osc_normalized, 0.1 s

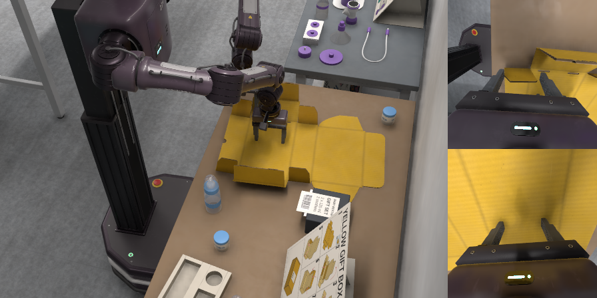R 450 30 15, 0 0 -100, -100 -1 0, 80. L 342 132 63, 0 0 -100, 100 1 0, 77. Base. Camera 662 -1289 1456, -18 64 -74, 98 21 -6

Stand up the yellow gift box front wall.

[0.000, 0.000, 0.000, 0.000, 0.000, 0.000, -0.45, 0.059, 0.001, 0.043, 0.000, 0.000, 0.000, -0.39, 0.000, 0.000, 0.000]
